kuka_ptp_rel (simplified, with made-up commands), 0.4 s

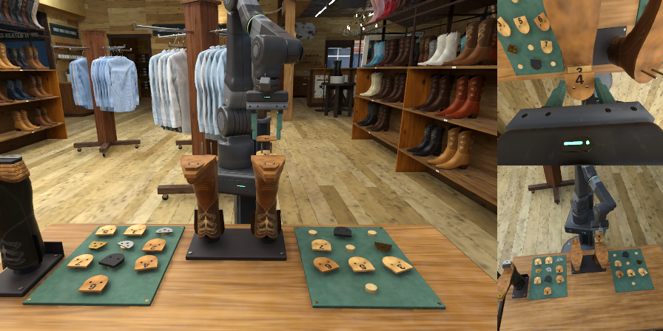R joints -43 16 98 0 66 27, 381 209 1030, 0 0 -100, 28 -96 0, 55. Torso joints 436. Base. Camera 1266 435 1209, -92 -29 -28, -30 95 -1

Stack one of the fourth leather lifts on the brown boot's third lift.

PTP_REL {A1 -0.05, A2 0.99, A3 1.06, A4 0.00, A5 -2.05, A6 0.05}
GRIP(44.8)
